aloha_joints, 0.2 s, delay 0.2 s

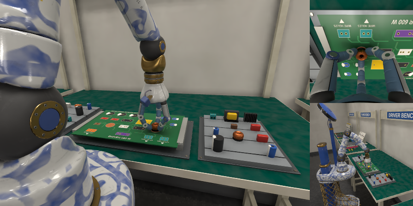R joints -19 15 -15 129 6 37 -82, 399 32 48, 0 0 -100, 15 99 0, 23, tips 0 -19 145, 17 10 145, -17 9 145. Torso joints 478. Base. Camera 10 -267 299, 75 58 -33, 60 -80 -4
[-0.337, 0.255, -0.267, 2.249, 0.109, 0.650, -1.428, 0.16, 0.000, -0.019, 0.145, 0.017, 0.010, 0.145, -0.017, 0.009, 0.145, 0.478, 0.000, 0.000, 0.000]

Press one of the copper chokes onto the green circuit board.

[-0.338, 0.249, -0.267, 2.248, 0.104, 0.657, -1.424, 0.01, 0.000, -0.019, 0.144, 0.016, 0.010, 0.145, -0.016, 0.009, 0.145, 0.478, 0.000, 0.000, 0.000]
